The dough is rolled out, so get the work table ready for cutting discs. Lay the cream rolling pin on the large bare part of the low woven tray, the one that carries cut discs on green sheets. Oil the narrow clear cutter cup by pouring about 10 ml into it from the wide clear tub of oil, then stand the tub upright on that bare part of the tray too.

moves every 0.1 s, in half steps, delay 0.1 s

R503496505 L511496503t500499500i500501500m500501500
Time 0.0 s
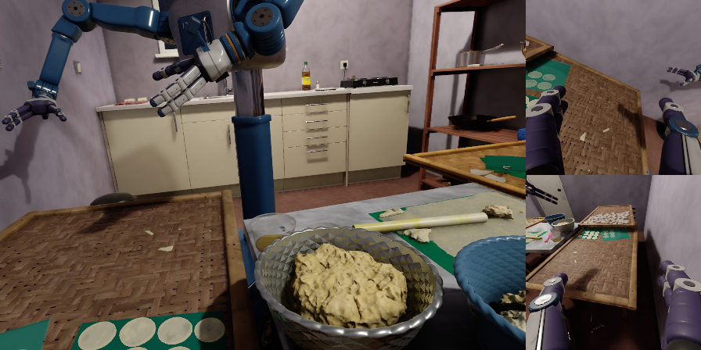C517 R320516494536537414407503463126t500425646i512574647m488574647e335425576 L446497407409540492476463590126t500575645i512426647m488426647e540414456

R494498510 L528504497503498495500t500488500i500512500m500512500
L534504496502500491500
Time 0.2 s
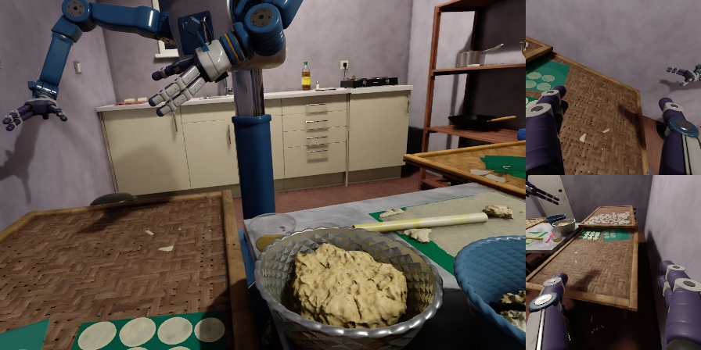C517 R319516495536537414407503463126t500425646i512574647m488574647e335425576 L448499407409541492475462589125t500572646i512430647m488430647e541415457

L543506491498502486500t500490500i500511500m500511500
L556512486499504482500t500493499i500511499m500511499
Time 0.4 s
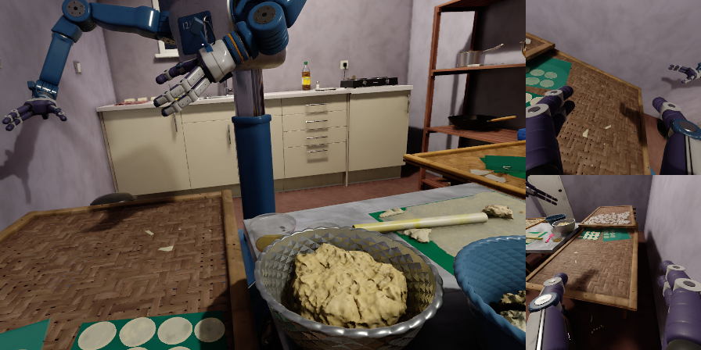C517 R319516495536537414407503463126t500425646i512574647m488574647e335425576 L451500405411545492474464590108t500563646i512438647m488438647e543415458

R500498508 L570520482500506477500t500494500i500511500m500511500
L583524477499506471500t500494500i500511500m500511500
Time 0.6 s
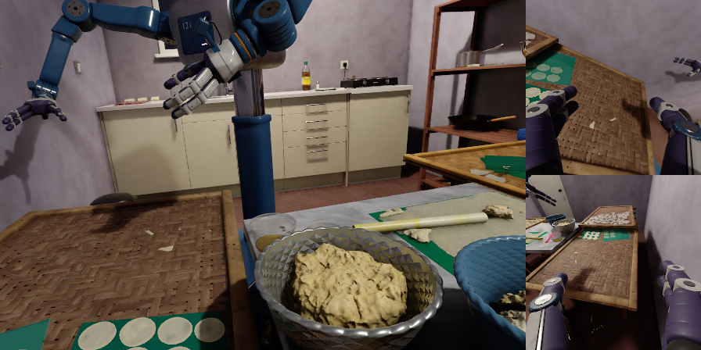C517 R319516495536537414407503463126t500425646i512574647m488574647e335425576 L458503402415552494473466590097t500559646i512445647m488445647e545417458

L591526475498506468500t500494500i500505500m500505500
L596528473497508466500t500493500i500505500m500505500
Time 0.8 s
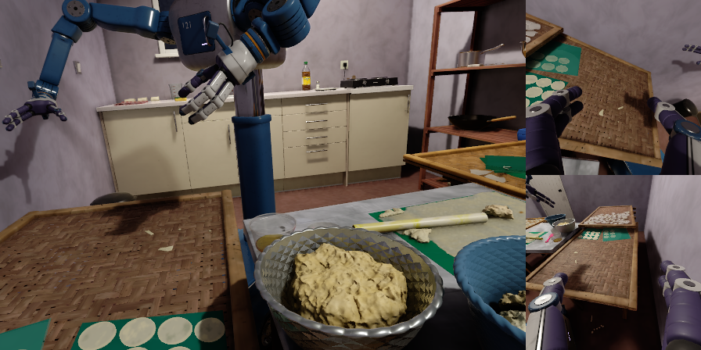C517 R319516495536537414407503463126t500425646i512574647m488574647e335425576 L466507399421561495472470591089t500556646i512450647m488450647e547418459

L601530474497508464500t500492500i500504500m500504500
L600532479497508464500t500501500i500503500m500503500
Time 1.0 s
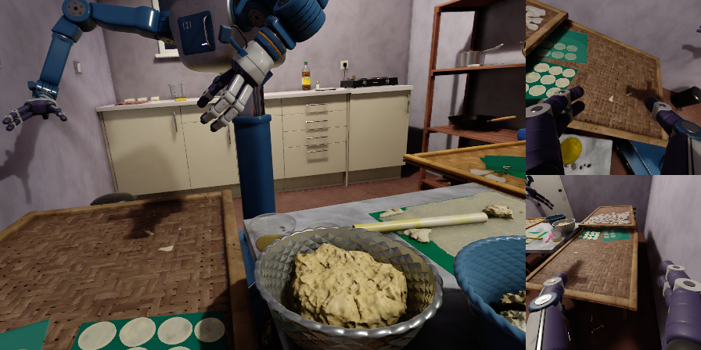C517 R319516495536537414407503463126t500425646i512574647m488574647e335425576 L476511395429571497471475593082t500551646i512452647m488452647e547419458

L601532485497508464500t500493500i500509500m500509500
L602530488496508462500t500497500i500501500m500501500
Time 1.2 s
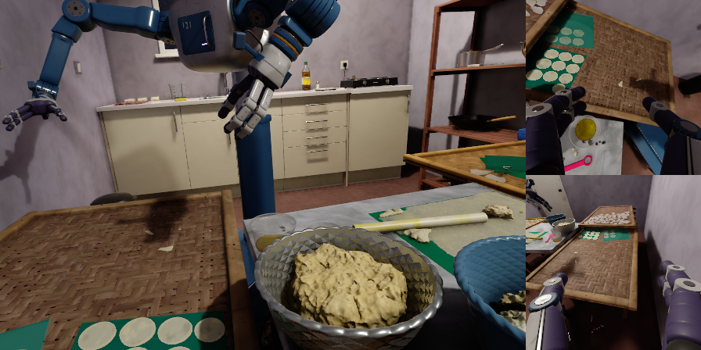C517 R319516495536537414407503463126t500425646i512574647m488574647e335425576 L487516392439579498472480594079t500551646i512455647m488455647e546420458

L603530492496506462500t500496500
L602530497497506464500
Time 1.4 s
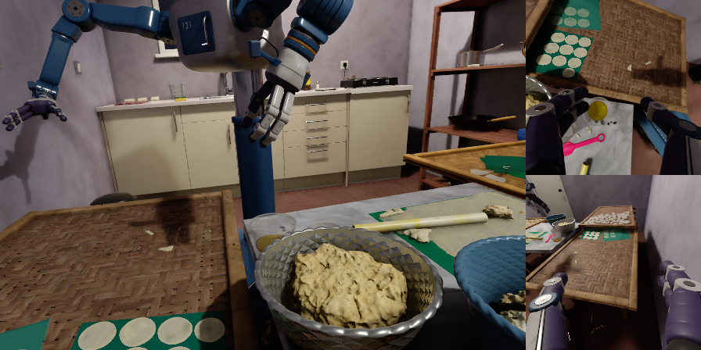C517 R319516495536537414407503463126t500425646i512574647m488574647e335425576 L497520389450587498472486595075t500548646i512456647m488456647e546421458

L603532501497508464500
L602532505497508464500
